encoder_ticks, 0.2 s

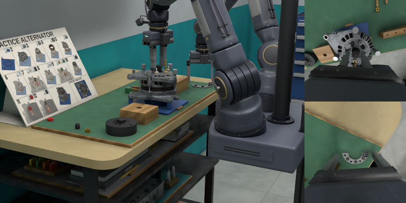R joints -12 22 -36 113 -9 42 47, 386 -338 38, 0 0 -100, -88 -48 0, 104. L joints -37 32 -3 91 -16 70 23, 422 5 165, 0 0 -100, -32 -95 0, 34. Torso joints 498. Base. Camera -387 1596 547, 44 -85 -28, -89 -46 1
1909,2294,1638,3334,1943,2527,2577,104,1626,2408,2016,3083,1866,2842,2311,34,498,0,0,2048

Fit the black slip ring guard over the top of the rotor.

1922,2311,1643,3341,1952,2502,2570,104,1637,2372,2005,3080,1864,2872,2310,38,498,0,0,2048
